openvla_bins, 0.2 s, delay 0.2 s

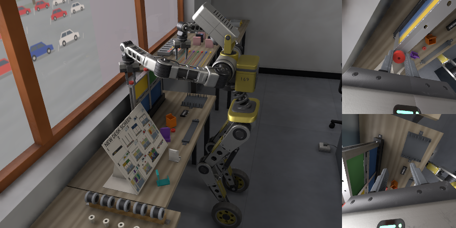R 70 -386 2115, -3 86 50, 98 -7 17, 56. L -230 -184 1789, 4 86 50, 98 -12 13, 29. Base. Camera 1055, -4 -87 -50

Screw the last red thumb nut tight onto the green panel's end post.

126 151 97 136 69 103 129 128 128 128 128 128 128 46 128 128 128
